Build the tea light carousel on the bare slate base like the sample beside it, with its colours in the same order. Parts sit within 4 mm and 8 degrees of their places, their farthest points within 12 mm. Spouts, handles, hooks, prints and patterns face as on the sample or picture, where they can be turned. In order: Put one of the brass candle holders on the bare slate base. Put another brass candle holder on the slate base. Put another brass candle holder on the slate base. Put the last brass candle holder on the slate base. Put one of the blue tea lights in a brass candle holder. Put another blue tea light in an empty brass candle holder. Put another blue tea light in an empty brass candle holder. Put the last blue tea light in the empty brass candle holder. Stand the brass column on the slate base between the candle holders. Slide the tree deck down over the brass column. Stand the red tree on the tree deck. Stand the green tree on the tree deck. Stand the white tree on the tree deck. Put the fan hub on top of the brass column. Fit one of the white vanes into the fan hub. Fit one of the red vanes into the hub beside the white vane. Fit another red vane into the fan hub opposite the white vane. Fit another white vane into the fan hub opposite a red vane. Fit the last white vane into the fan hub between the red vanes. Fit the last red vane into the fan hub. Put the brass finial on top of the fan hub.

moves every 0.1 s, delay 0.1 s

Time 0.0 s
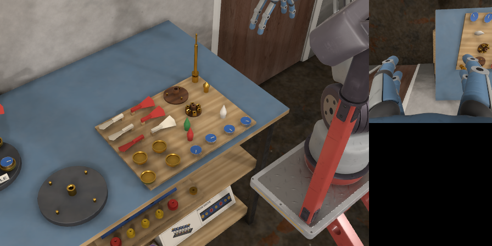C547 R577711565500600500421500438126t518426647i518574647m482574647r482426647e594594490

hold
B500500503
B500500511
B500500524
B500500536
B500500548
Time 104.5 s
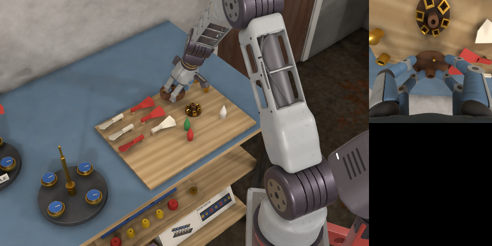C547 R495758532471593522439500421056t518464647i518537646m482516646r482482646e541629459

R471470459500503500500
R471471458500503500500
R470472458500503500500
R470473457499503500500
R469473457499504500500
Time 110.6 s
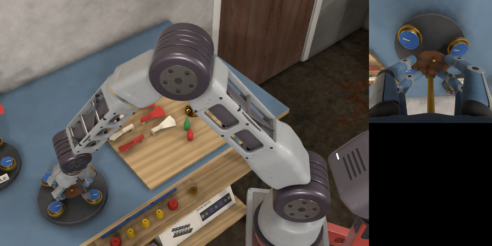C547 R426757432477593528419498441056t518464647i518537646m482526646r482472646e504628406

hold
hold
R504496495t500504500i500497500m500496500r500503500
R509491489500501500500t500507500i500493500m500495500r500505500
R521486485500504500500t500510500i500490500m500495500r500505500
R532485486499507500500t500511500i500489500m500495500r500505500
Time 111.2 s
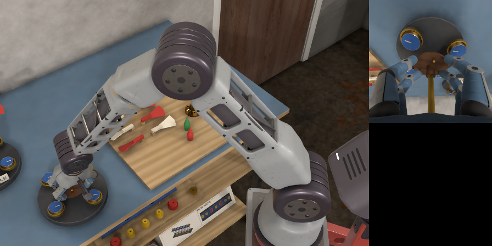C547 R429754429478593528419498442047t518469647i518533647m482526647r482474647e507625404

R544485491499511499500t500506500i500494500m500496500r500505500
R549487497498514498500t500504500i500495500
R550491507498517498500t500503499i500497499m500497499r500503499
R547494518497518498500t500509497i500488496m500488496r500511496
R543498527497519498500t500501500i500498500m500500501r500500501
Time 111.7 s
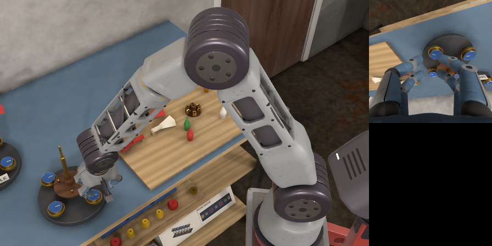C547 R451748428486594530408498462027t518479646i518523646m482520646r482480646e522616404

R539500533497519499500t500498501m500503501r500498501
R535503537497519499500r500495502
R533503540497520499500
R532504542498520499500
R531504542498519499500
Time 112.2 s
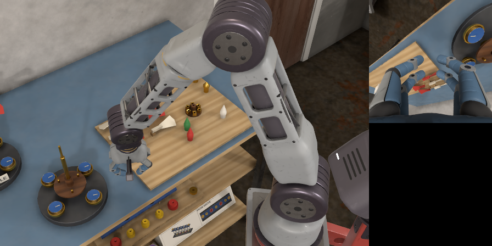C547 R470749446497596527400498495026t518479647i518521646m482521647r482480647e529614412

R531504542497519499500
R531504542497519500500
R531504542498519500500
R532505542498519500500
R533505540498519500500
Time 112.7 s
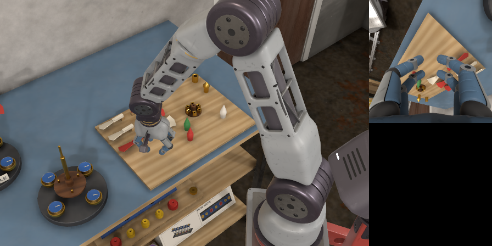C547 R487751467506597522404499528026t518479647i518521646m482521647r482480647e532615424

R534506538498519501500
R534507533498518501500
R532507528498516501500
R524506520499512500500
R516504513499508500500
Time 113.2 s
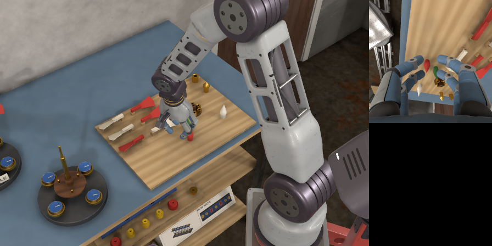C547 R503754485510598515417500556026t518479647i518521646m482521647r482480647e537617435

R507502506
hold
hold
hold
R500506499
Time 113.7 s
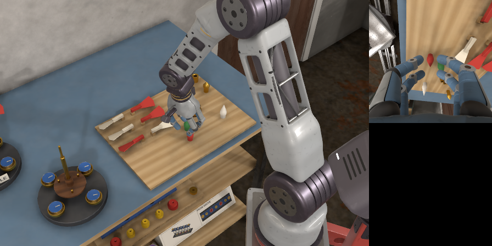C547 R506755487510598514420500560026t518479647i518521646m482521647r482480647e537617436

R500513499
R500519499
R500521500
R500519500
R500515500
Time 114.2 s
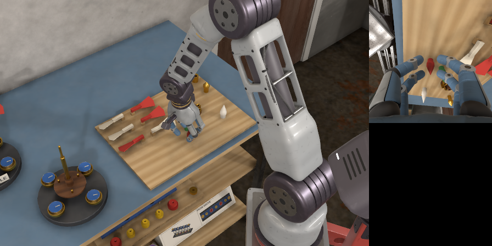C547 R506764487511598514420500560026t518479647i518521646m482521647r482480647e532621441

R500508500
hold
hold
hold
Rm500487497r500513497
Rm500484494r500516494
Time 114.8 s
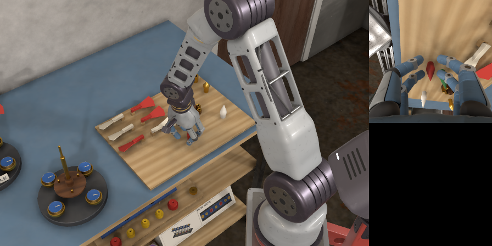C547 R506766487510598514420500560026t518479647i518521646m482519646r482482646e531622442

Rm500484494r500516494
Rm500484493r500516493
Rm500484493r500516493
hold
Rm500485493r500515493
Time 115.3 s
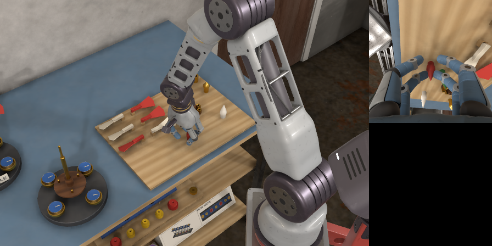C547 R506766487510598514420500560026t518479647i518521646m482512644r482488644e531622442

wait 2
R499493498
R495485495501499500500
R484478487501496500500
R472477477500493500500
R464478467500491500500
R461481462500489500500
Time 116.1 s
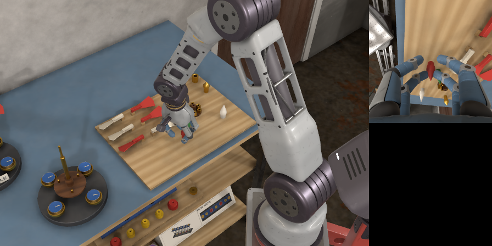C547 R498757480509598515416499555026t518479647i518521646m482512644r482488644e532617432

R461484458500489501500
R463487456499489501500
R464489454499489500500
R464490454500489500500
R464490454500489500500
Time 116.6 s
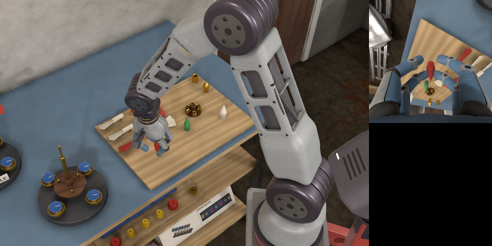C547 R479750458506598517407499537026t518479647i518521646m482512644r482488644e529615418

R465491454499489501500
R464492454499489501500
R463492455500489500500
R460492457500488500500
R457493461499488500500
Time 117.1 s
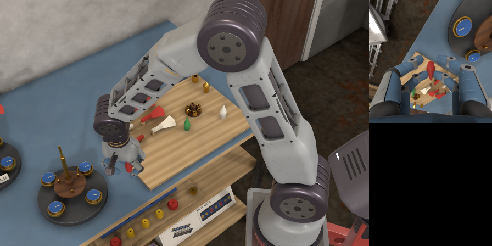C547 R461745434503598518402499519026t518479647i518521646m482512644r482488644e523616407

R452496469499489501500
R447499478500490501500
R448502490500491501500
R451504499500492500500
R463505505499494500500
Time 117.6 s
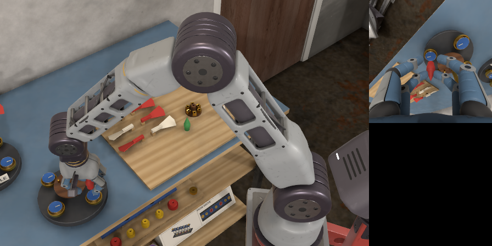C547 R436744422499598518400499500026t518479647i518521646m482512644r482488644e509624404

R475504504
R488501502500499501500
hold
hold
hold
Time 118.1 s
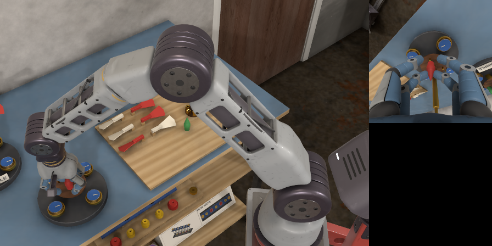C547 R426745423498598518400499496026t518479647i518521646m482512644r482488644e504628405

R501506501501499500500
R501511501
R501513501501500499500
R501509500
R500509499
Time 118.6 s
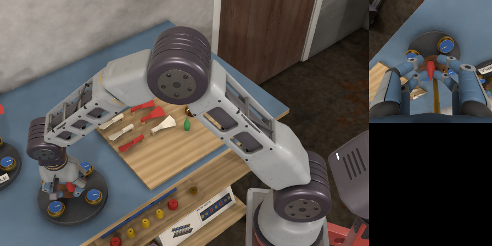C547 R427749424499598519400499496026t518479647i518521646m482512644r482488644e502629405

R501510499
R500511499
R500510500
R500508500
hold
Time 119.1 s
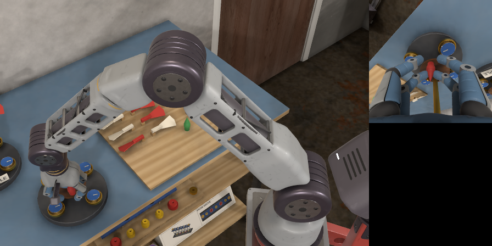C547 R427753423498598519400499496026t518479647i518521646m482512643r482488644e500631404

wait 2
R500502500
R500501500
R500501501
R500501501
hold
R500501500
hold
Rm500508499r500492499
Rm500507498r500493498
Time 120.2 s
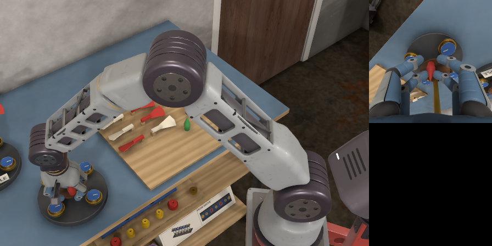C547 R427753423499598519400499496026t518479647i518521646m482513643r482487644e501631404

Rm500507498r500493498
Rm500510501r500491501
Rm500505503r500495503
Rm500500503r500499503
Rm500498503r500501503
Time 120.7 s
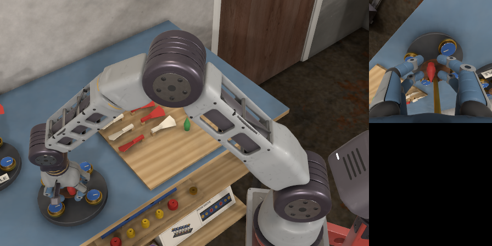C547 R427753423499598519400499496026t518479647i518521646m482523644r482477645e500631405

hold
hold
Rm500500501
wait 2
R500494495
R502487488
R509477479
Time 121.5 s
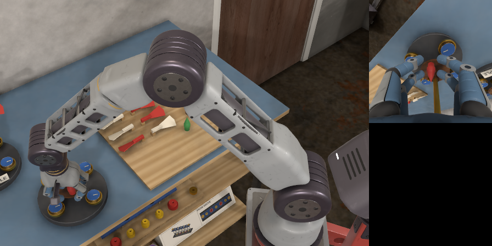C547 R427750421498598519400499496026t518479647i518521646m482522647r482479646e502630403

R518473474
R530470478500502500500
R538474488
R543484509499503500500
R542496528499503499500
